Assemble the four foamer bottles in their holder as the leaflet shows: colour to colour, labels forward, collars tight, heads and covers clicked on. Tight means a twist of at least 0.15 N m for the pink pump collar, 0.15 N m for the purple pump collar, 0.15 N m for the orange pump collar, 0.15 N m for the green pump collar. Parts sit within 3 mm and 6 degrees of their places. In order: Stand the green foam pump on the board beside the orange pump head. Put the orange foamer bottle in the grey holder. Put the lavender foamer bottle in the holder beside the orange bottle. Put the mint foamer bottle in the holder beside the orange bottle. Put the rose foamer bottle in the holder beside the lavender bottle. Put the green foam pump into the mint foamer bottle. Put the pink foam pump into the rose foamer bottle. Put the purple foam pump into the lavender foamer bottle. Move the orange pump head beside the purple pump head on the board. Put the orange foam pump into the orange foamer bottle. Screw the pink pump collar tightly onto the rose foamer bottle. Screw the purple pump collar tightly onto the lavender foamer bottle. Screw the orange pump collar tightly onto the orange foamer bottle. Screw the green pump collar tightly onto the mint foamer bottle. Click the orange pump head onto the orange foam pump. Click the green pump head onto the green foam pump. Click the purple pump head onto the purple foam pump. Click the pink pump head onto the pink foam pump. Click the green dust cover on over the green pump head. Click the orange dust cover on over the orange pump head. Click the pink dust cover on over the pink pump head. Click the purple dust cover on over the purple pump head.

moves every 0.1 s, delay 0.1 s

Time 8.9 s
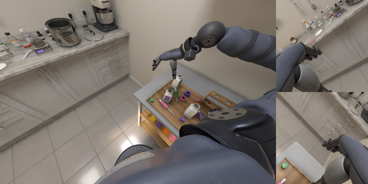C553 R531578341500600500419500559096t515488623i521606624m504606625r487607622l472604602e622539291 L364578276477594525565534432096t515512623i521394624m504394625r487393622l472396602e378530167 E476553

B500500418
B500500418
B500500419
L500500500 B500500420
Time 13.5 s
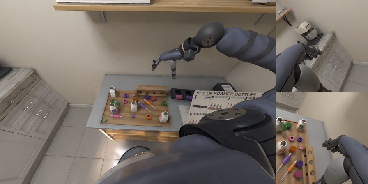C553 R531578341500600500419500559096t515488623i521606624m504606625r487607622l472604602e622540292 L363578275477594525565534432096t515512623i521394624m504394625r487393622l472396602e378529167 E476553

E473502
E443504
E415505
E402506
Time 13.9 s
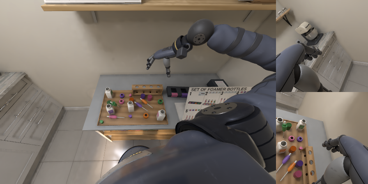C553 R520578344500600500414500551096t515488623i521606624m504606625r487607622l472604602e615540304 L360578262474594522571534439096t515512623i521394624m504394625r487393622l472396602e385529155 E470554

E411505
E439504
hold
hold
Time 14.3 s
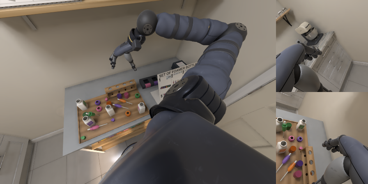C555 R474577344500600500401500513096t515488623i521606624m504606625r487607622l472604602e577540345 L358577206467594511589534471096t515512623i521394624m504394625r487393622l472396602e423529118 E447555

hold
hold
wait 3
Ri499500500m500496500
Ri497500500m500476497r500484501l500495502
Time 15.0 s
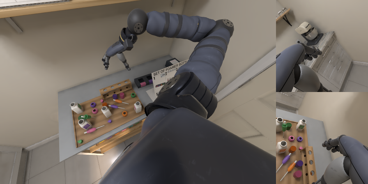C555 R471577344500600500401500511096t515488623i521606624m504606625r487607622l472604602e574539347 L359577203467594510590534474096t515512623i521394624m504394625r487393622l472396602e426529116 E446555

Ri496500500m501449480r500456492l502471507
Ri495500500m502445456r502438465l506442491
Rm502466457r503452448l507442463
Rm501488473r502479458l505467455
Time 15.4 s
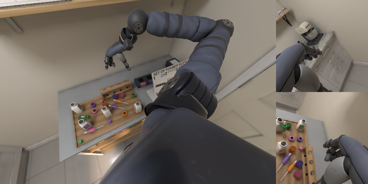C555 R471577344500600500401500511077t515488623i517605624m505556605r488561612l474572608e574539347 L359577203467594510590534474096t515512623i521394624m504394625r487393622l472396602e426529116 E446555

Rl501493467
Rm500499495r500500495l500500489
Rr500500498l501500498
Rr500500498l501500498
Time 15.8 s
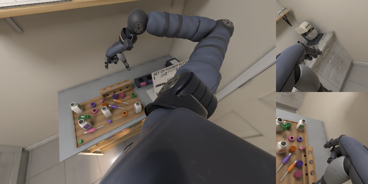C555 R471577344500600500401500511072t515488623i515605624m506544577r490540570l478539562e574539347 L359577203467594510590534474096t515512623i521394624m504394625r487393622l472396602e426529116 E446555

Rr500500498
Rr500500498
Rr500500498l500500499
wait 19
R499500499t500501500i500498501
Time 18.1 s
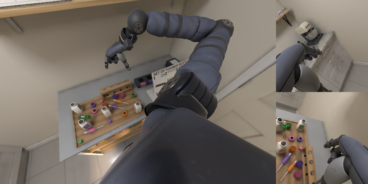C555 R471577344500600500401500511072t515488623i515605624m506544575r490540566l479539560e574539347 L359577203467594510590534474096t515512623i521394624m504394625r487393622l472396602e426529116 E446555

R492503497501501500500t500509502i500485502e483539513
R483507496501503500500t500512501i500483501e465566521
R479508496501504500500t500515501i500487500e459560518
R475508494502504499500t500511500i500490500e453545514
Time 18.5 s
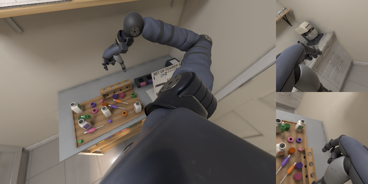C555 R465579342500600501401500514051t515500625i515589625m506544575r490540566l479539560e563560353 L359577203467594510590534474096t515512623i521394624m504394625r487393622l472396602e426529116 E446555

R465513489503506499500t500511500i500487500
R455516486504508499500t500512500i500487500
R450517485504509499500t500511500i500495500
R450517485504509499500t500504500
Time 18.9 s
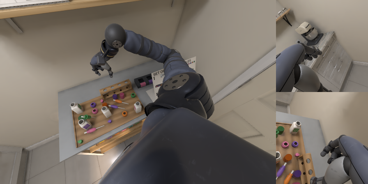C555 R450585338502600505403500524033t515512625i515576625m506544575r490540566l479539560e542574357 L359578203467594510590534474096t515512623i521394624m504394625r487393622l472396602e426529116 E446555

R452518483504508499500t500506499i501491499m500500499r500501499l500500499
R454520480504508500500t500501500i500498500m500500499r500501500l500501500
R458522475504509500500i500499500m500499500
R462523470503509499500t501511498i501491498m500500499r500500499l500500499
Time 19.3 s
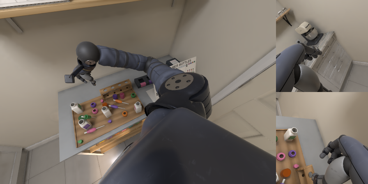C555 R427595329505599510407500538026t515517624i516573625m506544574r490540566l479539559e509584352 L359578203467594510590534474096t515512623i521394624m504394625r487393622l472396602e426529116 E446555

R466524465503508499500t500502500i500501500m500500501r500499500l500499500
R471526462504508499500i499503500r500499500
R476529462504509499500m500500501r500500501
R480532464503509499500
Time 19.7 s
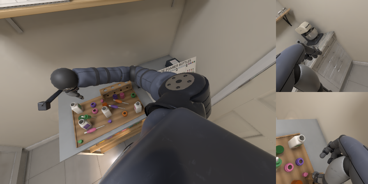C555 R414606313508599515413500550024t515520624i515574625m506543575r490540566l478539559e490590340 L359578203467594510590534474096t515512623i521394624m504394625r487393622l472396602e426529116 E446555

R484539470503508498500e477514474
R488544477503507498500e486515478
R493547488501505499500e499517484
R498543496e508516491
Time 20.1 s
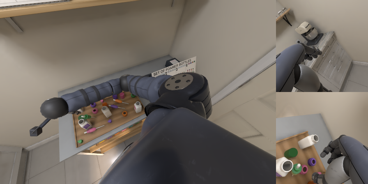C555 R409625303513598517419501559025t515519624i515574625m506543574r490540567l478539559e483597331 L359578203467594510590534474096t515512623i521394624m504394625r487393622l472396602e426529116 E446555

R501526500500500501500
R501508500
hold
hold
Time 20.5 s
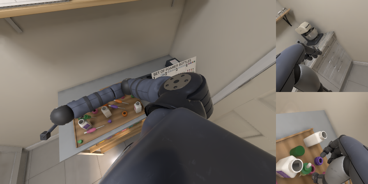C555 R408631303512598517419500559025t515519624i515574625m506543574r490540567l478539559e485599329 L359577203467594510590534474096t515512623i521394624m504394625r487393622l472396602e426529116 E446555

R500508499t500506500i500496500
R500517499
R500519499i500496500
R500517499t500505500i500496500
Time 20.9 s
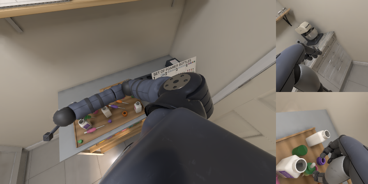C555 R408636302512598517419500559018t515524624i515571625m506543574r490540567l478539559e486601329 L359578203467594510590534474096t515512623i521394624m504394625r487393622l472396602e426529116 E446555

R501513499t500504500i500496500
R501508499t500504500i500496500
R500504500t500504500i500496500
Rt500504500i500496500
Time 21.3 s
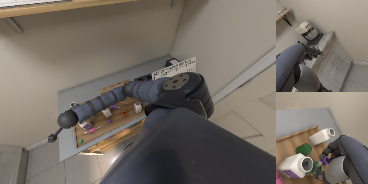C555 R408641302512598517419500559011t515529624i515567625m506543574r490540567l478539559e487603328 L359578203467594510590534474096t515512623i521394624m504394625r487393622l472396602e426529116 E446555

Rt500504500i500496500
Rt500504500i500496500
Rt499504500i500496500
Rt499504500i500495500
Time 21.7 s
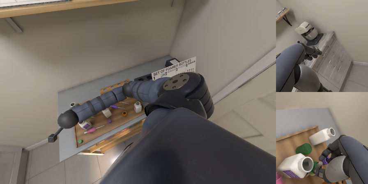C555 R408641302512598517419500559004t515533624i515563625m506543574r490540567l478539559e487603327 L359577203467594510590534474096t515512623i521394624m504394625r487393622l472396602e426529116 E446555

Rt500505500i501495500
Rt500505500i500495500
Rt500501500i500498500
Rt501504498i501495498m500500499r500500498l501501499
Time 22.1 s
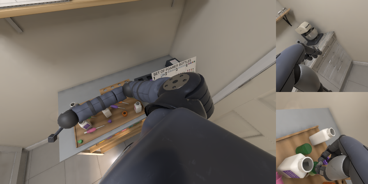C555 R408641302512598517419500559000t515537625i516559626m506543574r490540567l478539559e487603327 L359578203467594510590534474096t515512623i521394624m504394625r487393622l472396602e426529116 E446555

Rm500500497r500500497l501501498
Rt501507498i501494498r500500497l501500497
Ri500495499m500500497r500500497l500500497
Rt500506499m500500497
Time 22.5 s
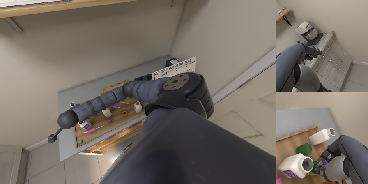C555 R408641302512598517419500559000t515538624i516558625m506543571r490540563l479539557e487603327 L359578203467594510590534474096t515512623i521394624m504394625r487393622l472396602e426529116 E446555

Rm500500497r500501498l500501499
hold
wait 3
R501500501
hold
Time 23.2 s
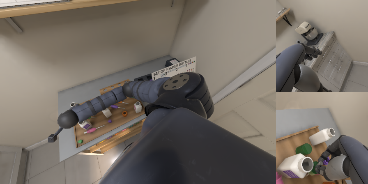C555 R408641302512598517419500559000t515537625i516558626m506544569r490541561l479540555e487603328 L359578203467594510590534474096t515512623i521394624m504394625r487393622l472396602e426529116 E446555

hold
hold
R500486500
R500469500e491488506
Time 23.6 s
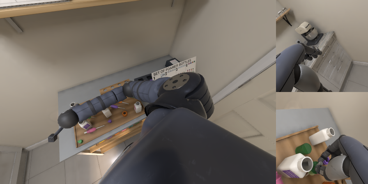C555 R409639302512598517419500559000t515537625i516558626m506544569r490541561l479540555e487602328 L359578203467594510590534474096t515512623i521394624m504394625r487393622l472396602e426529116 E446555

R500456501499501500500
R502450504499503500500
R508452510498508502500
R515458518498514503500e498479517
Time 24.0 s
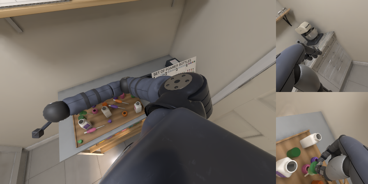C555 R410618304511598514423500563000t515537625i516558626m506544569r490541561l479540555e483596331 L359578203467594510590534474096t515512623i521394624m504394625r487393622l472396602e426529116 E446555

R523470527497517504500e507463534
R529481535497518504500e519459541
R533490539497518504500e529469536 L501499501
R534496539497518504500e535480529
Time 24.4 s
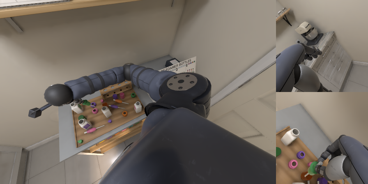C555 R422609317507599508442498581000t515537625i516558626m506544569r490541561l479540555e491581346 L359577203467594510590534474096t515512623i521394624m504394625r487393622l472396602e426529116 E446555

R533498539498518505500e538487523
R533498538499518505500e540486521
R533498538499518505500e540478520
R533497538499518505500e540470519
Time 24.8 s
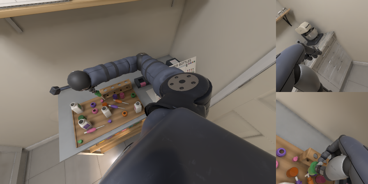C555 R436608334501600504467496594000t515537625i516558626m506544569r490541561l479540555e508574356 L359577203467594510590534474096t515512623i521394624m504394625r487393622l472396602e426529116 E446555

R533497538500518505500e540473515
R533498537500517505500e542485509
R533498537500517505500e541492504
R532498537501518505500e540493502
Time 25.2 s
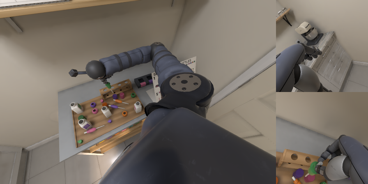C555 R449607349494600504490495599000t515537625i516558626m506544569r490541561l479540555e522567360 L359577203467594510590534474096t515512623i521394624m504394625r487393622l472396602e426529116 E446555

R532497537501518505500e536492499
R532497537502518505500e536491498
R533499537502518505500
R532500536502517504500
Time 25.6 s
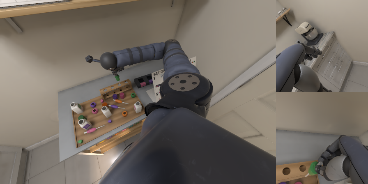C555 R465606367487599510521493598000t515537625i516558626m506544569r490541561l479540555e543562359 L359577203467594510590534474096t515512623i521394624m504394625r487393622l472396602e426529116 E446555

R527505531502514503500
R520510523503511503500
R511508512502506502500
R503503504
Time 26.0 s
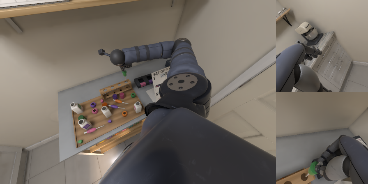C555 R473609378485598515537492593000t515537625i516558626m506544569r490541561l479540555e551561358 L359577203467594510590534474096t515512623i521394624m504394625r487393622l472396602e426529116 E446555

hold
hold
hold
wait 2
R500499499
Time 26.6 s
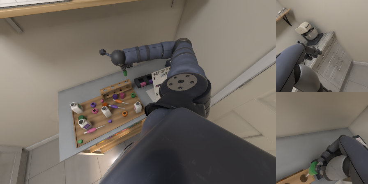C555 R474609378485598515537492592000t515537625i516558626m506544569r490541561l479540555e551561358 L359577203467594510590534474096t515512623i521394624m504394625r487393622l472396602e426529116 E446555

hold
hold
hold
R500505501498500501500
R499512502497500501500
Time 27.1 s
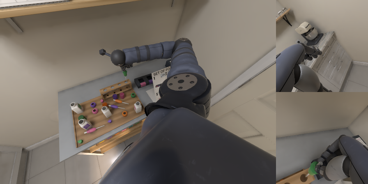C555 R473610378484598514537493593000t515537625i516558626m506544569r490541561l479540555e551561358 L359577203467594510590534474096t515512623i521394624m504394625r487393622l472396602e426529116 E446555

R499520502
R499526500
R500529499
R500528500
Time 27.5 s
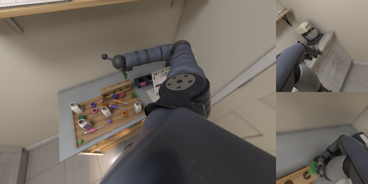C555 R473620378484598512537494593000t515537625i516558626m506544569r490541561l479540555e551564357 L359577203467594510590534474096t515512623i521394624m504394625r487393622l472396602e426529116 E446555

R501525500
R501522499e497504500
R500518500
R499516500
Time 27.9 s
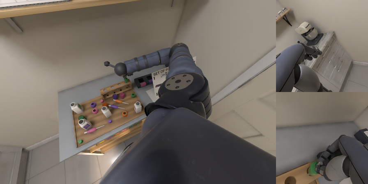C555 R473630378484598512537494593000t515537625i516558626m506544569r490541561l479540555e549566357 L359577203467594510590534474096t515512623i521394624m504394625r487393622l472396602e426529116 E446555

R500515499
R501513500
R501510500
R500508500
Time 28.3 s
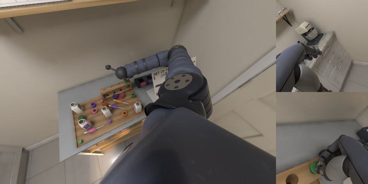C555 R473636378484598512537494593000t515537625i516558626m506544569r490541561l479540555e549569357 L359578203467594510590534474096t515512623i521394624m504394625r487393622l472396602e426529116 E446555

R500505500
hold
hold
Rt500503499i500497499
Rt500499500i500499500
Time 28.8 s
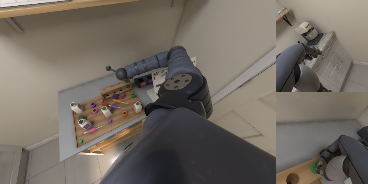C555 R473637378484598512537494593000t515537625i516558626m506544569r490541561l479540555e548569357 L359578203467594510590534474096t515512623i521394624m504394625r487393622l472396602e426529116 E446555

Rt500498500i500502500
Rt500497500i500503500
Rt500497500i499504500
Rt500492500i499508500m500500501r500500501l500500501
Rt500492500i499507500m500500502r500500502l500500502
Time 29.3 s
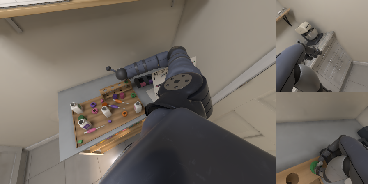C555 R473638378484598512537494593004t515534625i515561626m506544569r490541561l479540556e548569357 L359578203467594510590534474096t515512623i521394624m504394625r487393622l472396602e426529116 E446555

Rm500500502
Rm500500502r500500502l500500502
Rm500500502r500500502
Rm500500502r500500502
Rm500500502l500499501
Rm500500502
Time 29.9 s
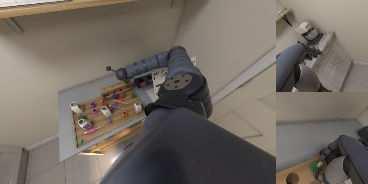C555 R473638378484598512537494593014t515526625i515567626m506543574r490541565l478539559e548569357 L359578203467594510590534474096t515512623i521394624m504394625r487393622l472396602e426529116 E446555

hold
Rr500500501l501500501
hold
R500491500
R500476500
R500473500
R500486500
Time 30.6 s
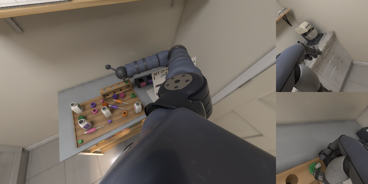C555 R473631378484598513537494593014t515526625i515567626m506543574r490541566l479539560e550567357 L359578203467594510590534474096t515512623i521394624m504394625r487393622l472396602e426529116 E446555

R500497500
hold
hold
hold
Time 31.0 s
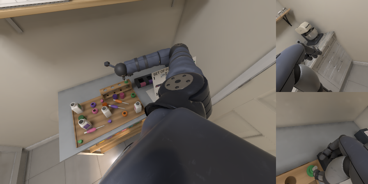C555 R473629378484598512537494593014t515526625i515567626m506543574r490541566l479539560e550566357 L359578203467594510590534474096t515512623i521394624m504394625r487393622l472396602e426529116 E446555

hold
Rt500496501i500506501m499500505
Rt500484502i500518502m499504521
Rt500471500i505529500m498525542
Rt501469498i506529498m498549545
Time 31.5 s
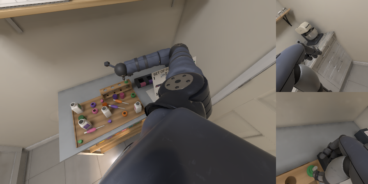C555 R473629378484598512537494593030t515517626i515580628m506544588r490541566l479539560e550566357 L359578203467594510590534474096t515512623i521394624m504394625r487393622l472396602e426529116 E446555

Rt500476496i507520497m500556528
Ri505510497m502539508
Rm502519500
hold
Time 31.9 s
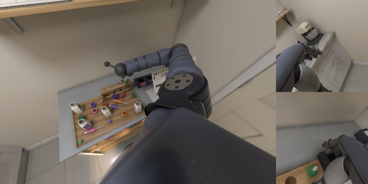C555 R473629378484598512537494593096t515489623i523604625m505602625r490541566l479539560e550567357 L359578203467594510590534474096t515512623i521394624m504394625r487393622l472396602e426529116 E446555

hold
hold
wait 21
R491502483499491499500t500511502i500497500m500495500
R481503466498481497500t500518502i500491500m500488500
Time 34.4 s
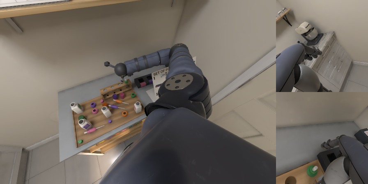C555 R472630375484598511532495595096t515490623i523600626m506605626r490541566l479539560e549567357 L359577203467594510590534474096t515512623i521394624m504394625r487393622l472396602e426529116 E446555

R476504457498475496500e488505502
R474504454498473496500t500511500m500489500e485504503
R473504453498473496500t500504500i501493499m500490500
R473505453499473496500t500502500i501497500m500495500
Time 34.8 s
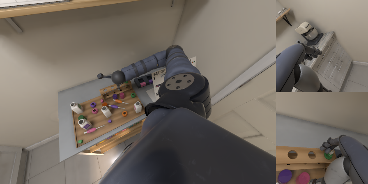C555 R460631355488599502493497600069t515507625i523591626m506590626r490541566l479539560e542570358 L359577203467594510590534474096t515512623i521394624m504394625r487393622l472396602e426529116 E446555

R474506453500473496500i500497500m500496500
R474505453500473495500t500503500i500501500m500499500
R473504453500473495500t501510499i499497500m500496499r500500498l500500498e469510499
R473504453500473496500t500501500i500500499m500499500r500500499l500500499e467508498
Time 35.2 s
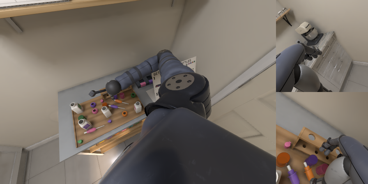C555 R449634334495600499453498588062t515510625i524588626m506586625r490541566l479539559e530576357 L359577203467594510590534474096t515512623i521394624m504394625r487393622l472396602e426529116 E446555

R474505454501474496500t501508500i500494500m500494500r500500498l500500499e467509497
R477505459501476497500t500495500i500499500m500501500r500500501l500500501e469508495
R486502475501485499500
hold
